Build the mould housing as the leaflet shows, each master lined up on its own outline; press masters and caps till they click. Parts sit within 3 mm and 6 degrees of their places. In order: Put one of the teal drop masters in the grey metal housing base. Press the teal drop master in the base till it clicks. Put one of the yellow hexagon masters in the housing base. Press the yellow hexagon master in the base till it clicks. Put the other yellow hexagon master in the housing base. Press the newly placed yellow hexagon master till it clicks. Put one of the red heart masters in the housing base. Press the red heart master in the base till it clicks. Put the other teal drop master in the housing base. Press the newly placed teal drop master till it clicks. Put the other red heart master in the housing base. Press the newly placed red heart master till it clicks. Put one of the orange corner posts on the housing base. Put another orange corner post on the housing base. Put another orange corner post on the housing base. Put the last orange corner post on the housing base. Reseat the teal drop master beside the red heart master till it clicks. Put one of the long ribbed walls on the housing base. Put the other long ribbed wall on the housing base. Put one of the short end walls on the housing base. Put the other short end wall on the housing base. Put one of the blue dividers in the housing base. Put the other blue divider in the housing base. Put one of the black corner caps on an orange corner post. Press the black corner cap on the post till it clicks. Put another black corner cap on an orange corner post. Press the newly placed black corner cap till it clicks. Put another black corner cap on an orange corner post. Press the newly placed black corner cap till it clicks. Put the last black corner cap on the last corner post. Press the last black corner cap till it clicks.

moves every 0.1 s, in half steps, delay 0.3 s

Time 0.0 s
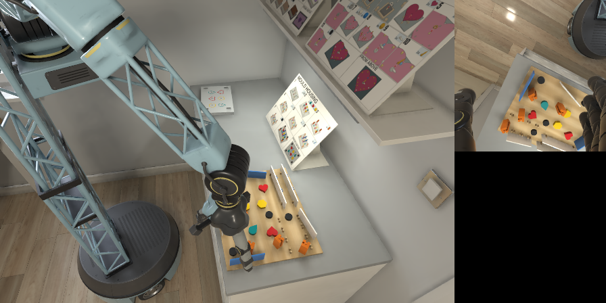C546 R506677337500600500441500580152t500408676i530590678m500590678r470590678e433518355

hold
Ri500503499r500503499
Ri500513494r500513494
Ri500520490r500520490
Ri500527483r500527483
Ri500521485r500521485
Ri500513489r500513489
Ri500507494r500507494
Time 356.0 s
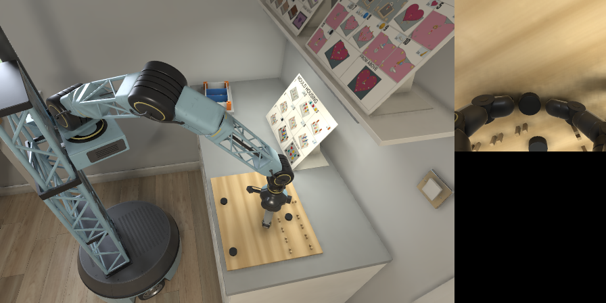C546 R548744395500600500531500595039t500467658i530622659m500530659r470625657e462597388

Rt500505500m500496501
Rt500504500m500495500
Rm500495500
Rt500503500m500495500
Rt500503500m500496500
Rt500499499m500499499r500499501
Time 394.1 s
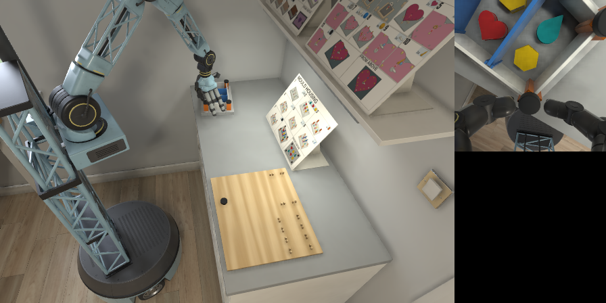C546 R471728564497600502567504426036t500469658i530614666m500528659r470612668e429565510

R517496479497500497500i500502498r500506494
R519502480497500497500
R514506485
R506510493
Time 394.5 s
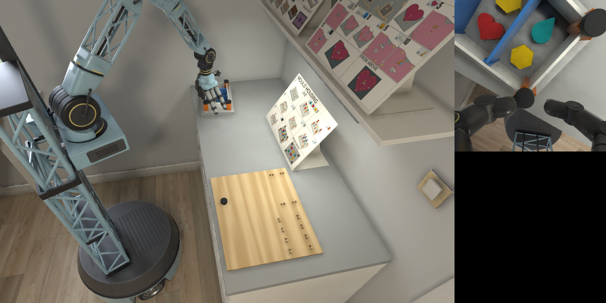C546 R472725563498600502567503426035t500469658i530623658m500528659r470619662e427563508

R500514498
R500518498
R500522498m500500501
R500528498t500499502
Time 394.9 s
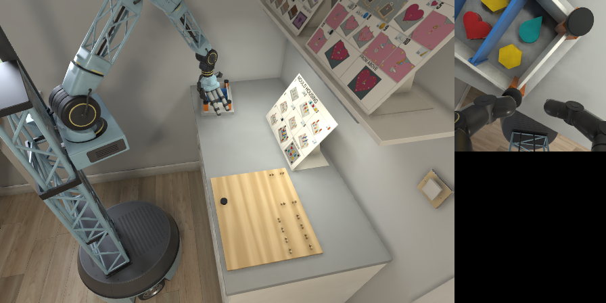C546 R475725559499600500567501426035t500469658i530625657m500528659r470624657e428563508

R500530498t500498503
Rt500497505
hold
Rt500496507
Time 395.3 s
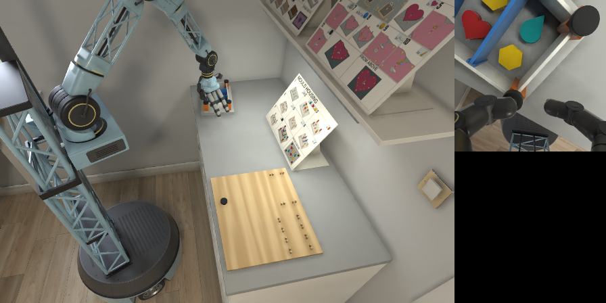C546 R475727560499600501568502426034t500471654i530625657m500528660r470624657e429564509

R503524495t500496508
R503520495t500493509m500502499
R503500495495500497500t500492510m500502500
R502480492t500492510
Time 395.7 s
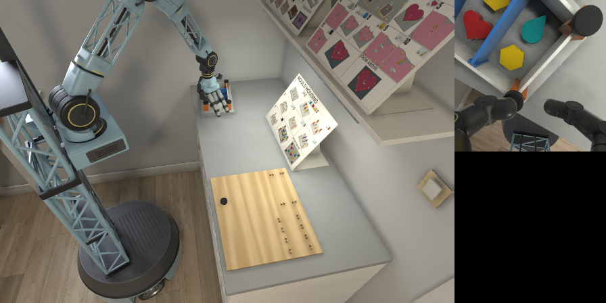C546 R475727560499600502568503427033t500471653i530625657m500528660r470624657e430565508

R503478478495490497500t500493508m500501500
R506484456497478497500
R513494423498462498500t500502497
R519498398500452500500t500504495e531478425
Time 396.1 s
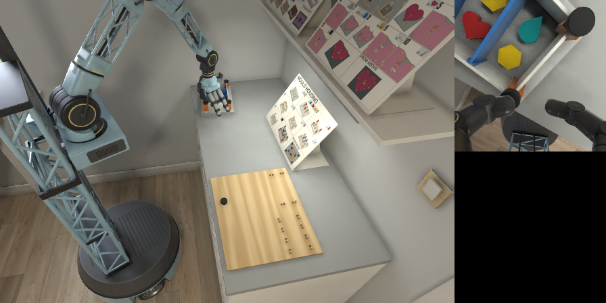C546 R476725559499600501568502427039t500467660i530625657m500530660r470624657e429563507

R519500381498444500500t500504495e536478412
R522498378498440500500e535480408
R519500379500440502500e531482409
R519500381500442502500e529486410
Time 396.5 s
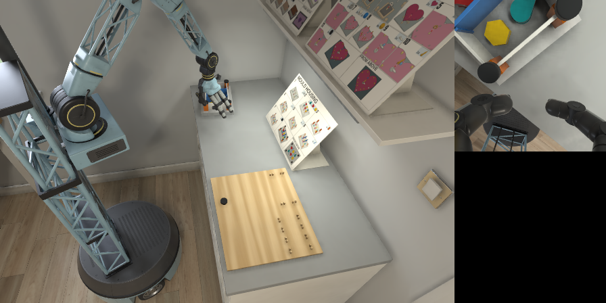C546 R477724548500600500581500441043t500464662i530625657m500530660r470624657e431559498

R519500381500444500500e525488409
R518500383498444500500e522490411
R517500387498446502500e518494410
R519500389500446502500e516496411
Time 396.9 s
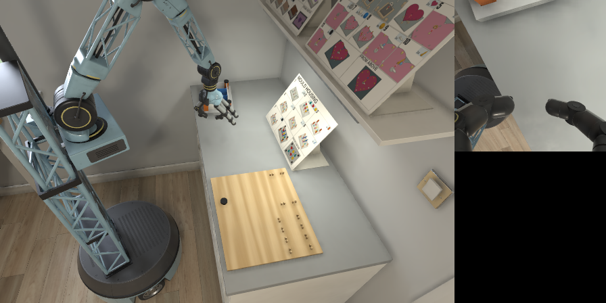C546 R482723521500600500599500484040t500467658i530625657m500530660r470624657e438555479

R519500391500448502500e512496410
R519500391500448500500e510498410
R517502391498448500500e506500409
R517500391498448500500e504502409
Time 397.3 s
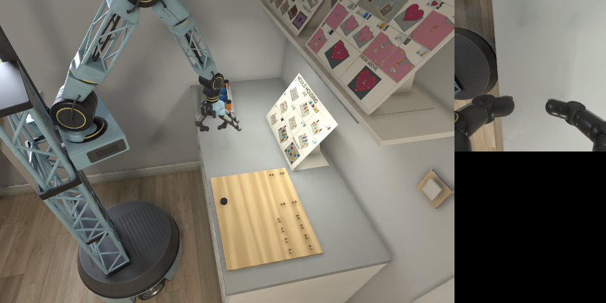C546 R485723501500600500598500519040t500467658i530625657m500530660r470624657e441554461

R517500391500448502500e500504408
R517500391500448502500e497508405
R519502391500446500500
R519504389500446500500
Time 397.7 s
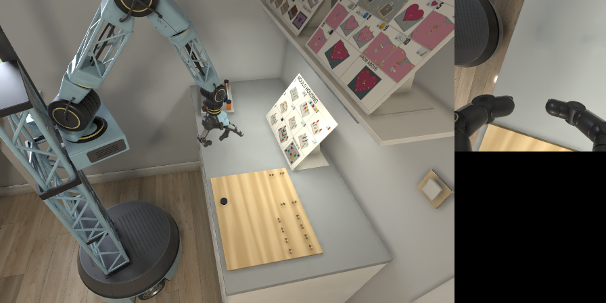C546 R489723476500600500582500558040t500467658i530625657m500530660r470624657e443553442

R517506387500444500500
R518510385498444500500
R518512383498444500500
R519520379498440500500
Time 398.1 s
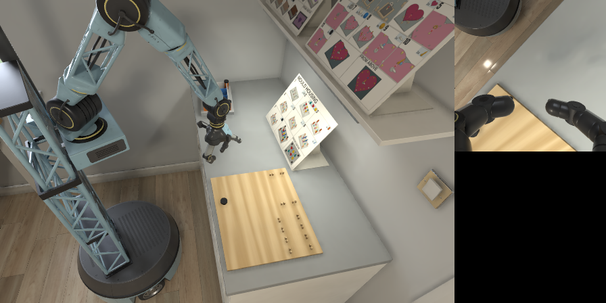C546 R493723454500600500554500584040t500467658i530625657m500530660r470624657e442555422

R521526373500438500500e487544386
R518534383500444500500e489550393
R514540401500452500500
R510540437498468500500
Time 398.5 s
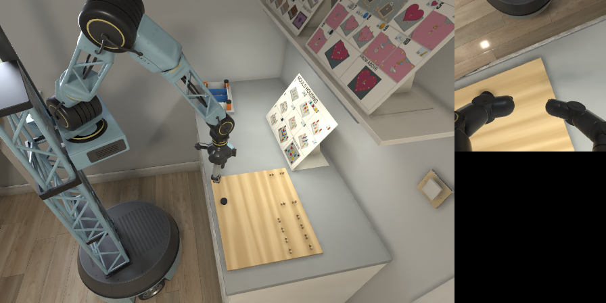C546 R497725434500600500522500598040t500467658i530625657m500530660r470624657e439560403

R506534464498482500500
R503520488
hold
R500500500
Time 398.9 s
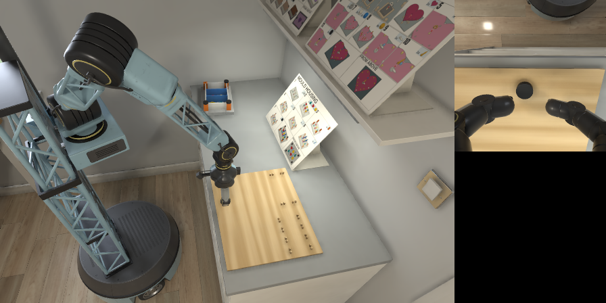C546 R501733411500600501482499598040t500467658i530625657m500530660r470624657e438570384

hold
hold
R500508502
R501518504
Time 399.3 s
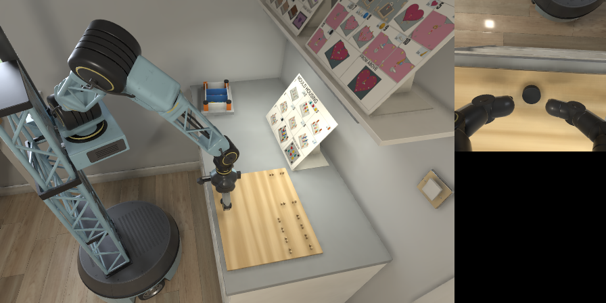C546 R501736409500600500479500598040t500467658i530625657m500530660r470624657e439572383

R501530504
R502534502
R498530500
R500520500
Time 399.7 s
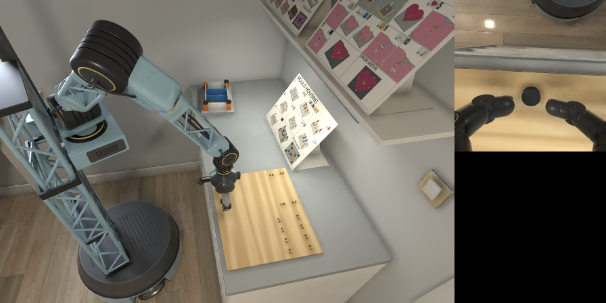C546 R501738409500600500479500598040t500467658i530625657m500530660r470624657e441573383

hold
R500504500
hold
Rm500500501
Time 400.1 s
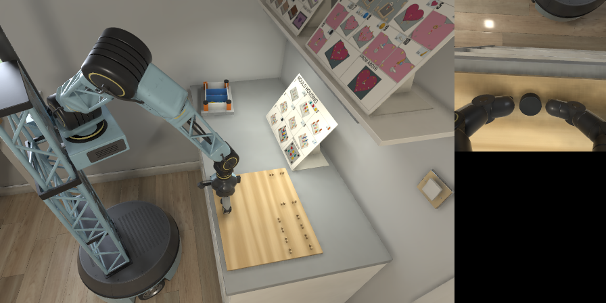C546 R501743410500600500479500598039t500467658i530625657m500530660r470624657e444577384

hold
Rt500504500m500497501
Rt500505500m500496501
Rt500505500m500496501
Rt500504500m500496501
Rm500496501
Rt500503500m500496500
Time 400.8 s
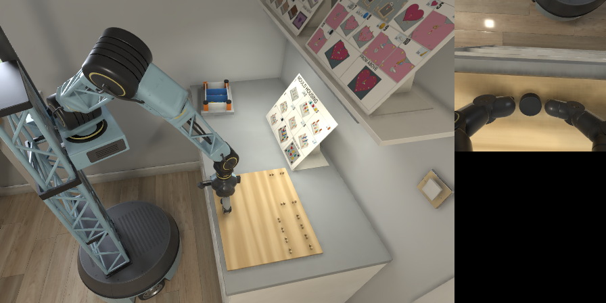C546 R501744410500600500479500598037t500469658i530625657m500529659r470624657e445577384

Rt500503500m500495500
Rt500498500m500500501
Rt500500499i500498502m500498499r500499501
Rt500502499i500494505m500495498r500497503
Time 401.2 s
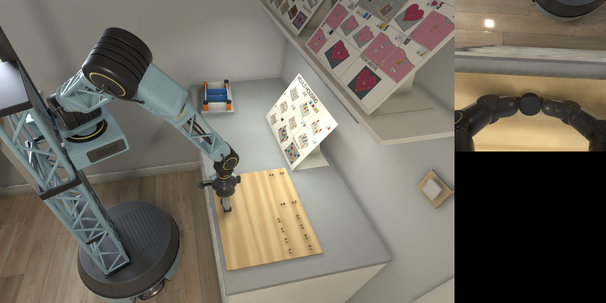C546 R501744410500600500479500598028t500473658i530625657m500524660r470624657e445577384

R498498500t500503499i500493506m500495498r500493506
R498490502t500504499i500492506m500494498r500492506
R499474506i500492506r500492506
R499454514500498500500t500504499i500492506r500492506
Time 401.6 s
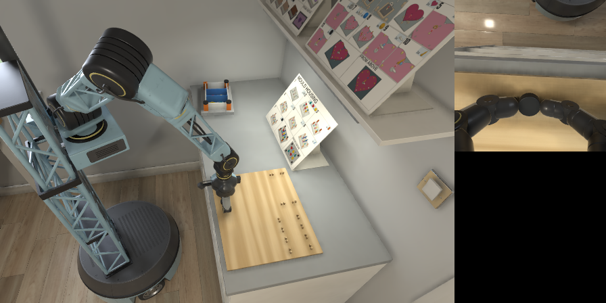C546 R501744409500600500479500598026t500473657i530622659m500522659r470623658e445577384

R494438534500494500500i500492505r500492505e468460513
R490432563500488500500t500504499i500492505m500494499r500492505e471456526
R485436591500484500500i500492505r500492505e482456541
R483446613500480500500t500505498i500492505m500494498r500493504e494460554
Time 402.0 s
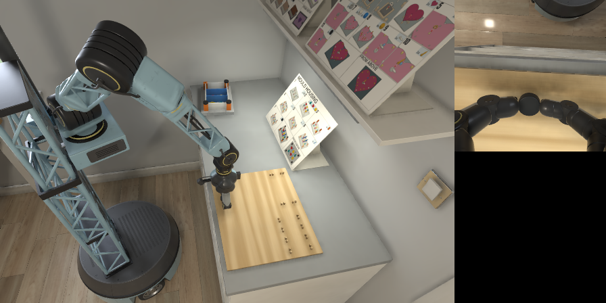C546 R501737411500600500478500598025t500474657i530612666m500522659r470613666e442573385

R480458625500478500500i500492504m500493497r500493504e503468558
R479468630500476502500i500492504r500493504
R480476633502476502500
R480484635502476502500i500496502r500494503
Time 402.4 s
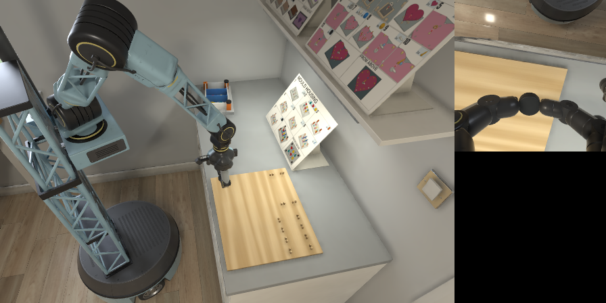C546 R498725430501600500467501594024t500474658i530602673m500522660r470603672e438564393

R480490635502476500500
R480496635500476500500e535504563
R478500634502476500500
R478500634502476500500
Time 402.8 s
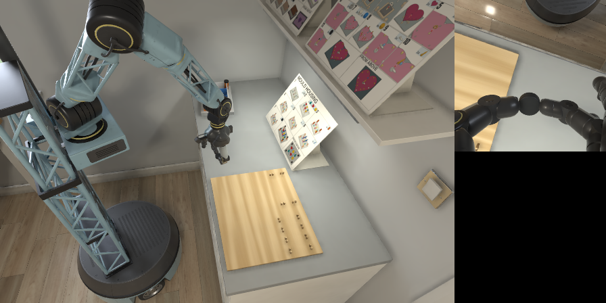C546 R494721454500600499453500588024t500474658i530596676m500522660r470597675e441560406

R478500634502476500500
R479500637500474500500
R480500635500476500500e539524572
R480500633502476500500
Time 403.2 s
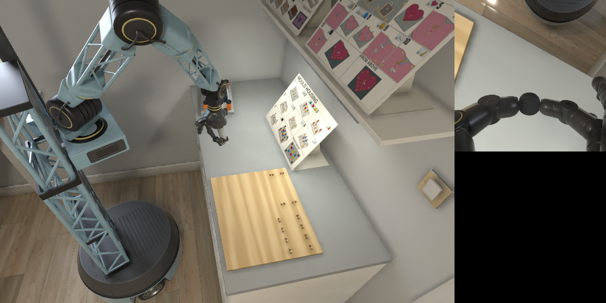C546 R488720484500600500437500578024t500474658i530595676m500522660r470595676e448561420

R478500634502476500500
R478500634502476500500
R477500636500476500500
R480500633500476498500e529538582
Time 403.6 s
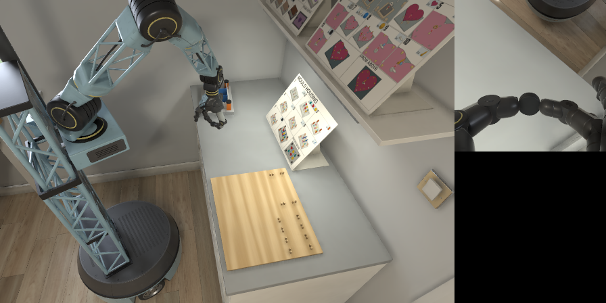C546 R484720511500600500425500566024t500474658i530595676m500522660r470595676e456566435

R478500634502476498500
R478500634502476500500
R478500634502474500500
R478500634500474498500
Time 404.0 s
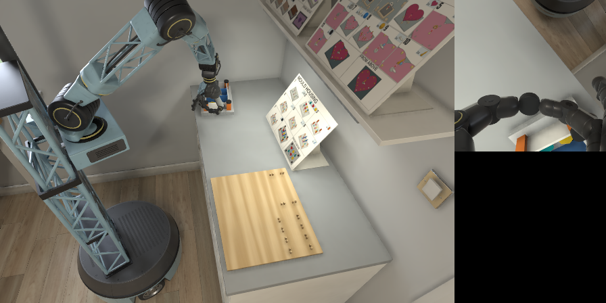C546 R480720535500600499416500554024t500474658i530595676m500522660r470595676e462572453

R478500634500476498500e510548591
R478498634502476498500e508554590
R480500633502476500500e504556591
R480500633502476498500e494554599
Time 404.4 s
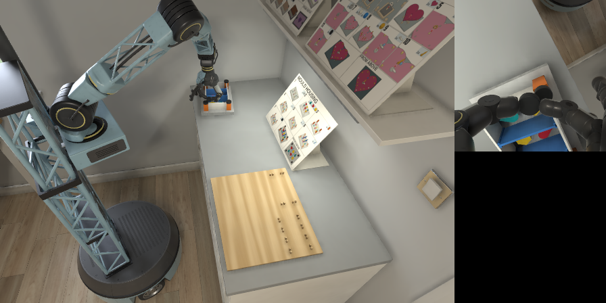C546 R475721562500600499408500538024t500474658i530595676m500522660r470595676e466581471

R478502634500476498500e490558598
R476504632500476498500e484562599
R482508617502478498500
R484512597502482498500
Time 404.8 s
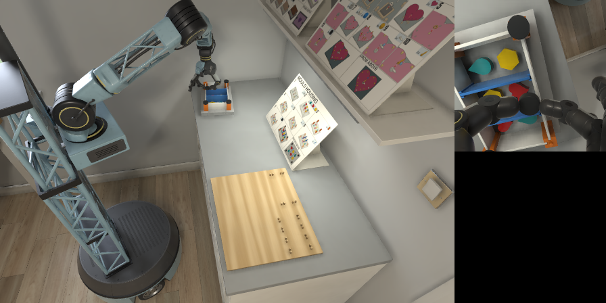C546 R470720593500600500402500520024t500474658i530595676m500522660r470595676e466593490

R491516568502488498500
R495520538
R499518514502498498500
hold
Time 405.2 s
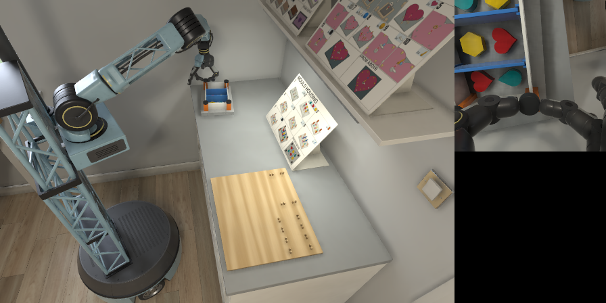C546 R466722615500600499400500506024t500474658i530595676m500522660r470595676e463605508

hold
hold
hold
R500500502496500499500
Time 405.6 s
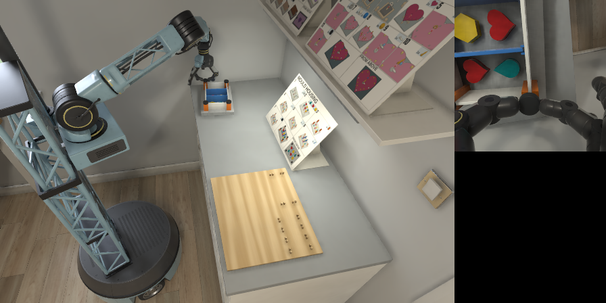C546 R466725619500600500400500504024t500474658i530595676m500522660r470595676e461609513

R497502503492500500500
R497504505492500500500
R500506502
hold
R500504500
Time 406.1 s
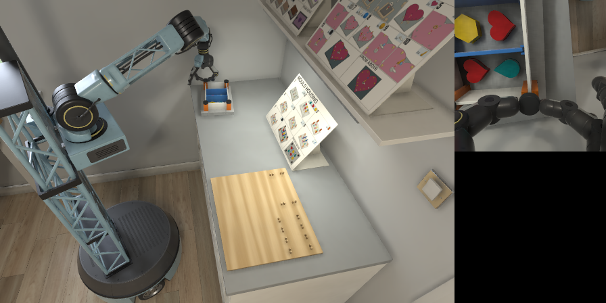C546 R466725619500600498400500504024t500474658i530595676m500522660r470595676e460609515

R500504500
R500506500
R500506500
R500506500
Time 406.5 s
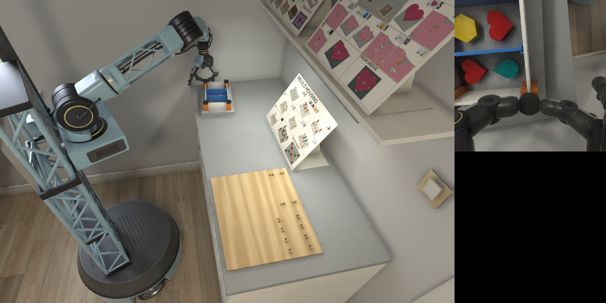C546 R465726619500600496400501504024t500474658i530595676m500522660r470595676e460610516

hold
hold
hold
Rt500502499m500496498
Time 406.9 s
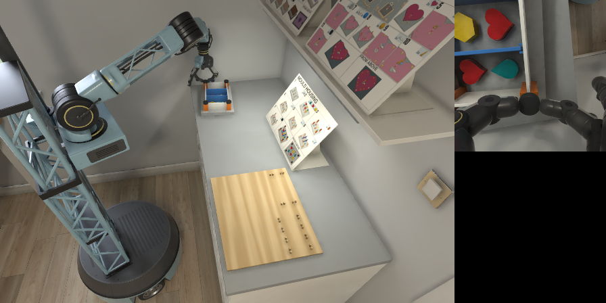C546 R465727619500600496400501504024t500474658i530595676m500521660r470595676e460611516

Rt500500499m500499500
Rt500499500m500501500
hold
Rt500499500m500501500
Rt500498500m500501500
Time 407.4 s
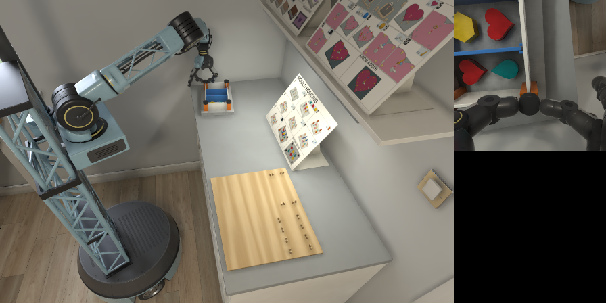C546 R465728619500600496400501504024t500474658i530595676m500522660r470595676e460611516

Rt500495500i500502499m500505499r500502499
Ri500515492m500506499r500515492
Rt500498500i500520489m500504500r500520489
Ri500519488r500520488
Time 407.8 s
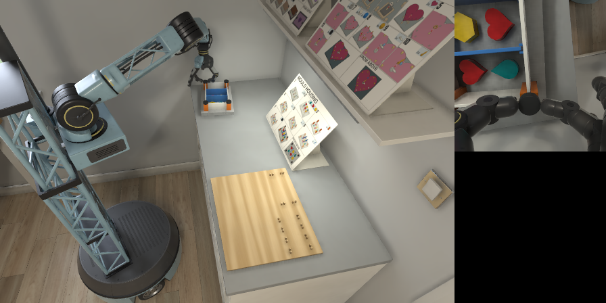C546 R465728619500600496400501504028t500472658i530595676m500524660r470595676e460611516

R500496500i500515489r500515489
R500490500i500510492r500510492
R498484500i500507494r500506495
R494484499r500504497
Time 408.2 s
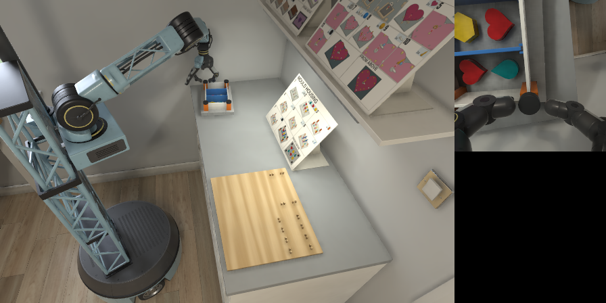C546 R465728619500600496400501504036t500469657i530613666m500529660r470613666e460611516

R486488499502500500500
R477492501504500501500e502490492
R471496500506500501500e504490491
R473500500506500499500e504492491
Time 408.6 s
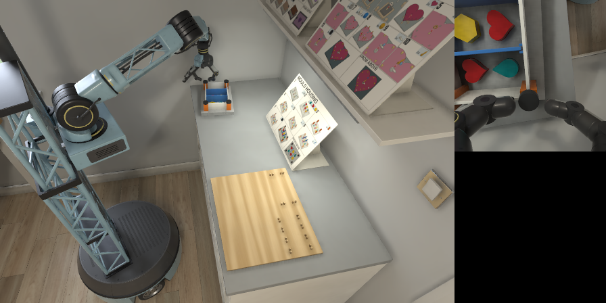C546 R465725619500600496400501504036t500469657i530624658m500529660r470624658e460609516

R480506499e501496494
R492510500e500502500
R498514500
R502518500
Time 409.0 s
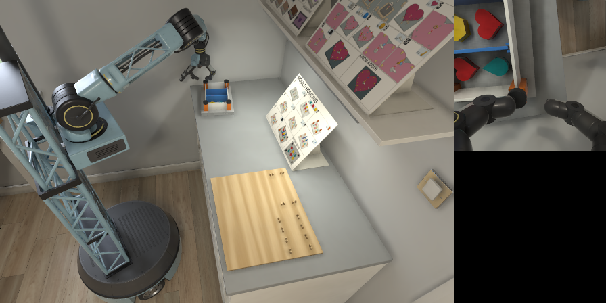C546 R460724619500600499400500504036t500469658i530624657m500529660r470625657e460607514

R500522500t500500501
R498528500
R496530499t500499503
R496526499499498504500t500498505
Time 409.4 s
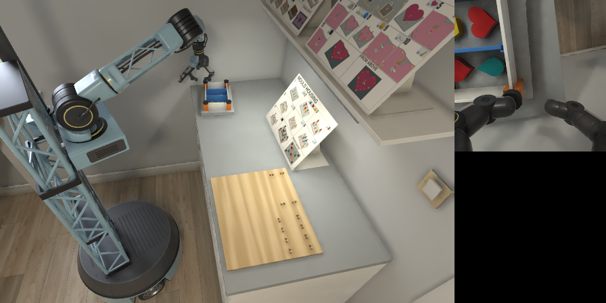C546 R459726619501600500400501504036t500469657i530624657m500529660r470625657e460608515

Rt500497506
hold
Rt500496507
R494520499t500492508m500503500
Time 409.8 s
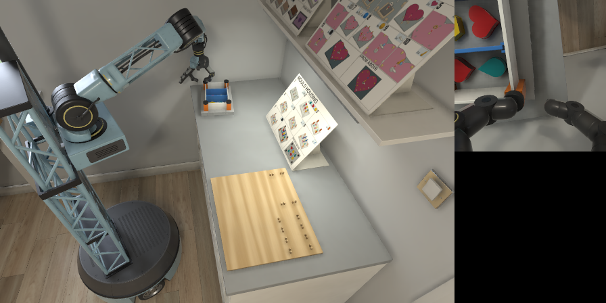C546 R460727619503600500400503504034t500471654i530624657m500529660r470625657e459608515

R494496499t500487509m500506500
R496468499t500480514m500509506
R498444498t500476515m500511511
R496428491t500481514m500509514e501466476
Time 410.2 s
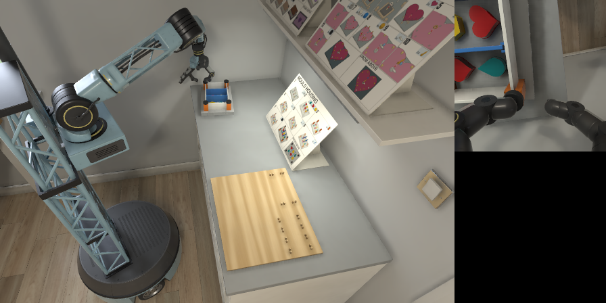C546 R459727619503600500400503503035t500471654i530624657m500529660r470625657e459607515

R485432474t500495508m500507511
R479448458
R476468453t500507500m500501502
R478484460t500507498
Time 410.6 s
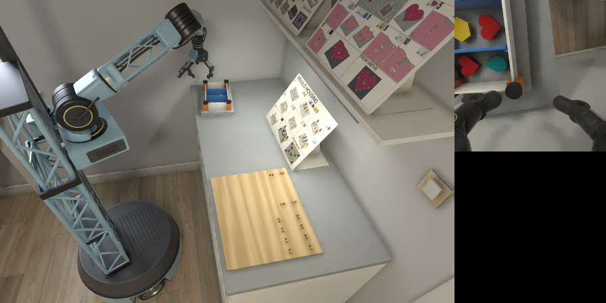C546 R458715618501600500400501503074t500446673i530624657m500544673r470625657e459602512

R486496478
hold
hold
hold
